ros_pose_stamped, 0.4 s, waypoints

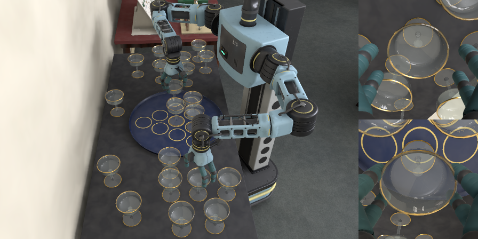R 334 -123 137, 0 0 -100, 99 16 0, 70, tips 19 -43 131, 19 43 132, -19 44 132, -19 -43 132. L 452 382 138, 0 0 -100, -16 99 0, 91, tips 19 54 131, 19 -54 131, -19 -53 131, -19 53 131. Base. Camera 803 1015 1080, -29 -67 -69, -91 41 -1
right_pose: {position: {x: 0.3338, y: -0.1229, z: 0.1373}, orientation: {x: -0.647, y: -0.763, z: 0.001, w: 0.000}}
right_gripper: {position: 0.0698}
right_thumb: {thumb_x: 0.0189, thumb_y: -0.0434, thumb_z: 0.1311}
right_index: {index_x: 0.0186, index_y: 0.0426, index_z: 0.1319}
right_middle: {middle_x: -0.0186, middle_y: 0.0436, middle_z: 0.1316}
right_ring: {ring_x: -0.0186, ring_y: -0.0435, ring_z: 0.1315}
left_pose: {position: {x: 0.4524, y: 0.3819, z: 0.1381}, orientation: {x: -0.080, y: 0.997, z: 0.002, w: 0.002}}
left_gripper: {position: 0.0909}
left_thumb: {thumb_x: 0.0191, thumb_y: 0.0536, thumb_z: 0.1311}
left_index: {index_x: 0.0186, index_y: -0.0536, index_z: 0.1313}
left_middle: {middle_x: -0.0186, middle_y: -0.0532, middle_z: 0.1313}
left_ring: {ring_x: -0.0186, ring_y: 0.0533, ring_z: 0.1314}
base: {forward: 0.0000, left: 0.0000, turn_left: 0.000}

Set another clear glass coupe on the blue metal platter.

right_pose: {position: {x: 0.3320, y: -0.1076, z: 0.1135}, orientation: {x: -0.647, y: -0.762, z: 0.001, w: 0.002}}
right_gripper: {position: 0.0549}
right_thumb: {thumb_x: 0.0187, thumb_y: -0.0357, thumb_z: 0.1311}
right_index: {index_x: 0.0186, index_y: 0.0310, index_z: 0.1317}
right_middle: {middle_x: -0.0186, middle_y: 0.0291, middle_z: 0.1312}
right_ring: {ring_x: -0.0186, ring_y: -0.0297, ring_z: 0.1313}
left_pose: {position: {x: 0.4524, y: 0.3830, z: 0.1099}, orientation: {x: -0.080, y: 0.997, z: 0.001, w: 0.001}}
left_gripper: {position: 0.0911}
left_thumb: {thumb_x: 0.0191, thumb_y: 0.0534, thumb_z: 0.1312}
base: {forward: 0.0000, left: 0.0001, turn_left: 0.000}
